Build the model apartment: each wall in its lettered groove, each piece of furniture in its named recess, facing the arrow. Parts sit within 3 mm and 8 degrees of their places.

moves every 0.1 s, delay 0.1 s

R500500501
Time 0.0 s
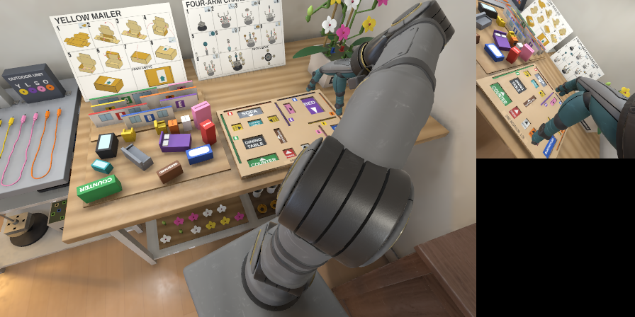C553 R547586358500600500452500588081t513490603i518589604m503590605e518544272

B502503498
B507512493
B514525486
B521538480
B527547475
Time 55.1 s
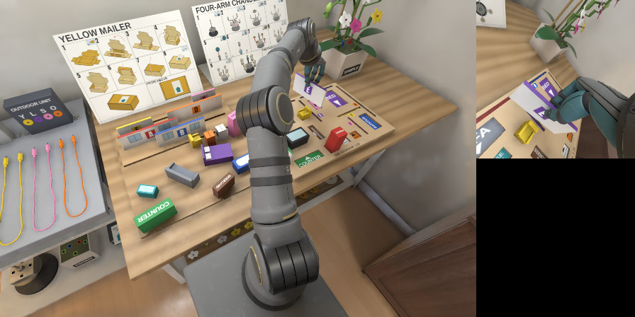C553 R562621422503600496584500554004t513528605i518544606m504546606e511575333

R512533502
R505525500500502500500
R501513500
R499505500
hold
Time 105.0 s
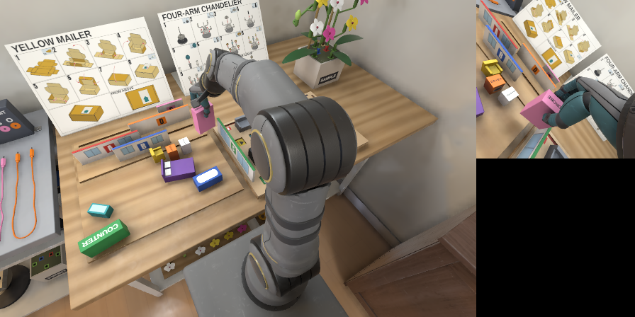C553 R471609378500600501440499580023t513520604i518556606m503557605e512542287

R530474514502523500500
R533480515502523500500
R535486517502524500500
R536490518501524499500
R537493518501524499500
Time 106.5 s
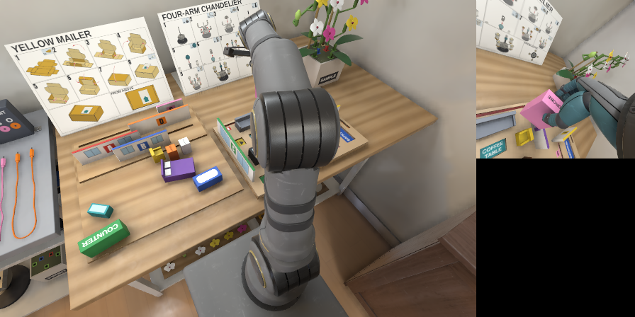C553 R518597400507600505543493590023t513520604i518556606m503557605e511544295

R537501518501523498500
R536506517501523498500e489515529
R533515515501523498500
R527526513501523498500
R522538511501523498500
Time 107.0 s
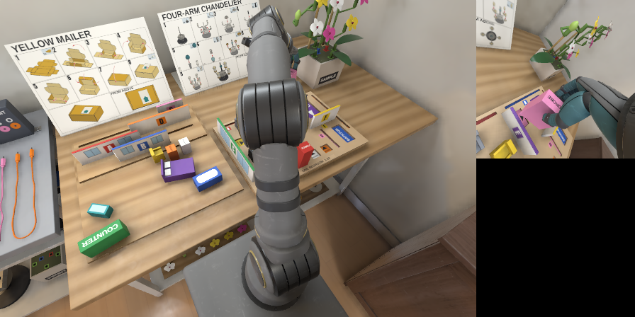C553 R534600408511599503572491569023t513520604i518556606m503557605e507550307

R517547509501520499500
R510551506500515499500
R505545503500509499500
R502533501
R501520500
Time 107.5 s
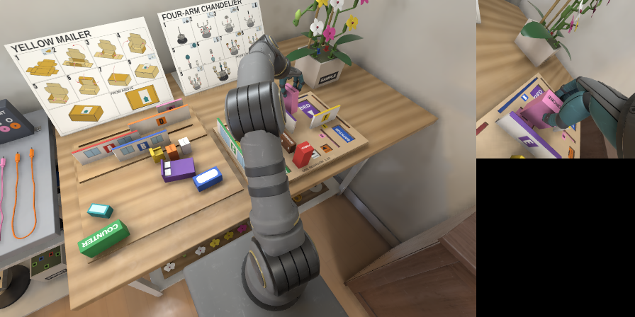C553 R540620411513599500587489549023t513520604i518556606m503557605e503559319

hold
hold
hold
R499499500500501500500
R499501500501502501500
R499502500501503501500
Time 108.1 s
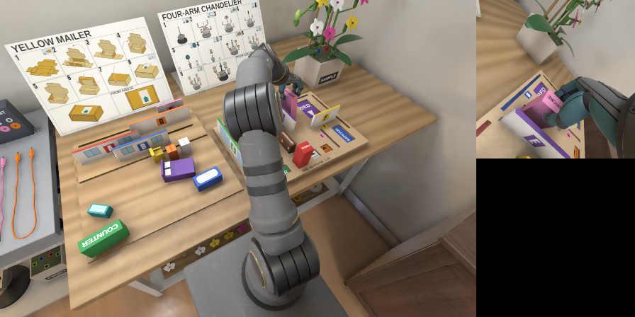C553 R540624411513599500587489548023t513520604i518556606m503557605e502561320

R500503500
R500503500
R499503501
R498502501500500501500
R500502501500500503500
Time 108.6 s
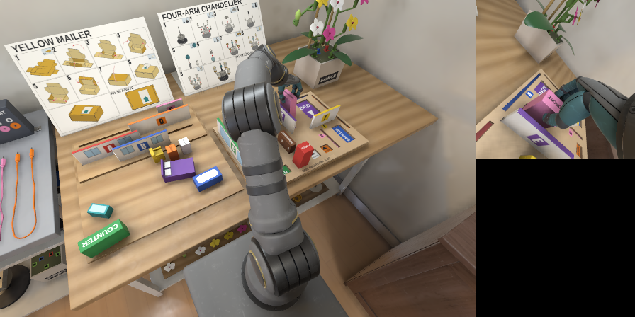C553 R540625411512599501588489546023t513520604i518556606m503557605e502561321

R503503500500500505500
R505504500500500506500
R506504500500500507500
R507504500500500508500
R505502500
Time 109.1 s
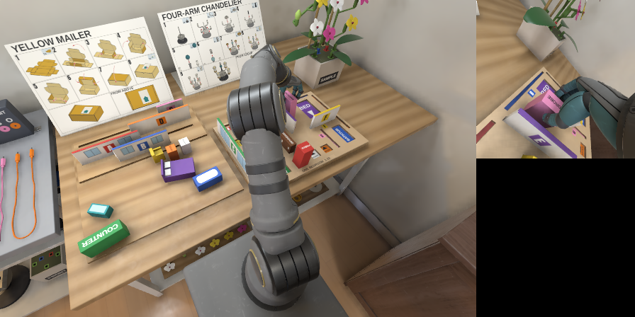C553 R541627411505600501589495546023t513520604i518556606m503557605e504561321

R503501500500500504500
hold
hold
hold
hold
Rt502514497
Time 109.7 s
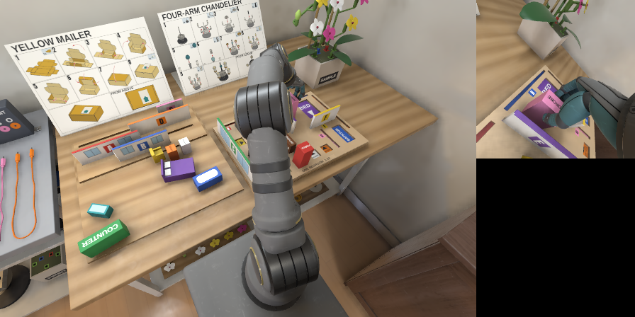C553 R542628411499600501589500546023t513520604i518556606m503557605e507561321

hold
R500501500
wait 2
R500500500t502513497i499490497m500497499
Rt501506499i500495499m500499500
Rt500499500i500501500m500501500
Rt500499500
Rt500498500i500502500m500502500
Rt500498500i500502500m500502500
Rt500496500i500504500m500504500
Ri500506500m500504500
R500499500t500498500
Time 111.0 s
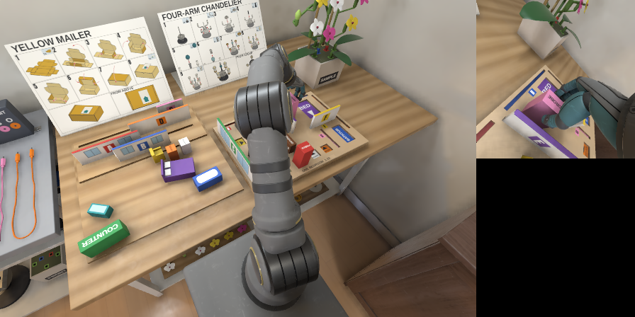C553 R542628411499600501589500546030t512517605i518559606m503560605e507561321

hold
R500496500i500500499
R500487500
R499474500
R496457499500498500500
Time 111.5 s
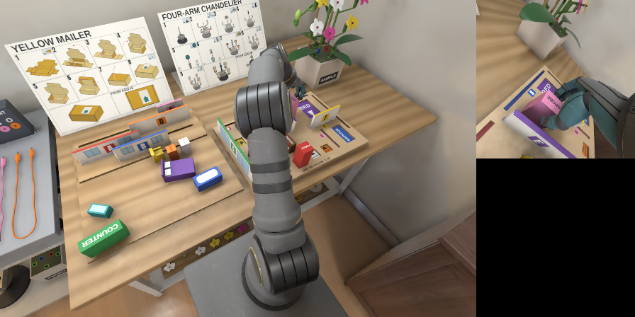C553 R542626411499600501589500546036t512515604i518563605m503563605e507560321

R491446497500496500500t500505500i500497500m501496500
R483444495500493500500i500496500m500495500
R475451492500491500500t500505500m500495500
R465465490500489500500t500505500i500496500m500495500
R456479487500487500500t500504500i500496500m500496500
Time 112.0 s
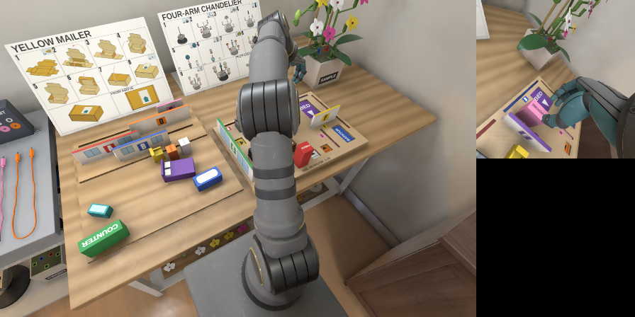C553 R536605409499600501585500552027t512519605i518560605m503558605e508555315

R446491484500484500500t500504500i500496500
R440497482500481500500i500499500m500499500
R437500481500480500500t501500500
R436500481499480500500t500502499i500499500m500499500
R436500481499480500500t501507498i500496499m500497499
